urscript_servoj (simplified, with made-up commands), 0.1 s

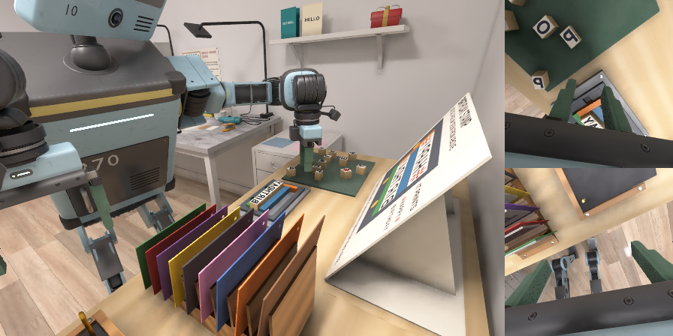R joints 134 43 -85 123 105 -96 82, 406 -158 161, -1 0 -100, 0 -100 0, 110. L joints 82 81 -44 124 89 -98 93, 397 404 78, 0 -1 -100, 80 -60 1, 35. Torso joints 339. Base. Camera 785 -124 366, -70 59 -41, 67 74 -7
right: servoj([2.3397, 0.7444, -1.4890, 2.1484, 1.8353, -1.6748, 1.4240])
right: rq_move(0)
left: servoj([1.4332, 1.4169, -0.7747, 2.1562, 1.5559, -1.7108, 1.6199])
left: rq_move(174)
set_torso([0.339])
set_base([0.000, 0.000, 0.0000])

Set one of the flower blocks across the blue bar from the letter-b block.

left: servoj([1.4257, 1.4264, -0.7675, 2.0442, 1.5461, -1.7085, 1.1164])
